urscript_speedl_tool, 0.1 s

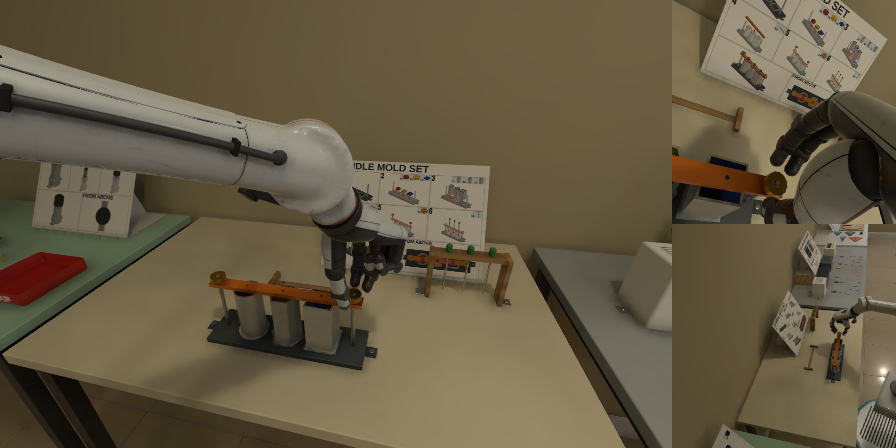R 23 345 438, 0 100 0, 54 0 84, 37, tips 21 37 177, 34 95 177, 9 96 178, -14 58 89, -30 55 82. Base. Camera 495, -1 44 90, 100 2 0

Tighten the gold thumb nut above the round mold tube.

speedl(in_tool([0.051, -0.023, -0.107, 0.01, 0.00, -0.17]), a=5)
rq_move(186)
set_thumb([0.000, 0.000, 0.000])
set_index([0.000, 0.000, 0.000])
set_middle([0.000, 0.000, 0.000])
set_ring([0.000, 0.001, 0.015])
set_little([0.000, 0.000, 0.000])
set_base([0.000, 0.000, 0.00])
